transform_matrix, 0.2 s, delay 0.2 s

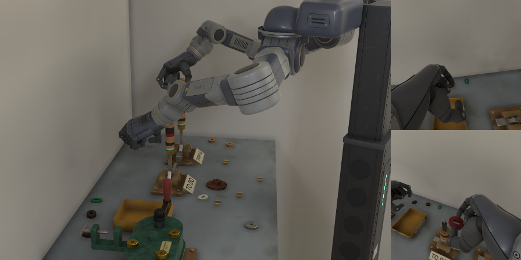R 476 124 317, -22 45 -86, 90 44 0, 13, tips 17 27 107, 17 66 108, 7 45 63, -10 42 56, -22 42 51. L 434 351 223, 29 -40 -87, -80 -60 0, 24, tips 17 -20 106, 17 -74 108, 7 -44 74, -10 -40 66, -22 -39 60. Base. Camera -434 1482 782, 49 -80 -34, -85 -52 1
right matrix: -0.379 0.899 -0.218 0.476 0.777 0.437 0.453 0.124 0.503 0.002 -0.865 0.317; gripper: 0.013; thumb: 0.017 0.027 0.107; index: 0.017 0.066 0.108; middle: 0.007 0.045 0.063; ring: -0.010 0.042 0.056; little: -0.022 0.042 0.051
left matrix: 0.519 -0.803 0.292 0.434 -0.697 -0.596 -0.399 0.351 0.494 0.003 -0.869 0.223; gripper: 0.024; thumb: 0.017 -0.020 0.106; index: 0.017 -0.074 0.108; middle: 0.007 -0.044 0.074; ring: -0.010 -0.040 0.066; little: -0.022 -0.039 0.060
base: 0.000 0.000 0.000

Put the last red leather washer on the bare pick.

right matrix: -0.379 0.899 -0.218 0.472 0.777 0.437 0.453 0.137 0.502 0.002 -0.865 0.316; gripper: 0.000; thumb: 0.017 0.032 0.104; index: 0.019 0.058 0.105; middle: 0.007 0.044 0.063; ring: -0.011 0.043 0.056
left matrix: 0.519 -0.803 0.292 0.434 -0.697 -0.596 -0.398 0.351 0.494 0.003 -0.869 0.223; middle: 0.007 -0.044 0.075; ring: -0.010 -0.040 0.065; little: -0.021 -0.039 0.060
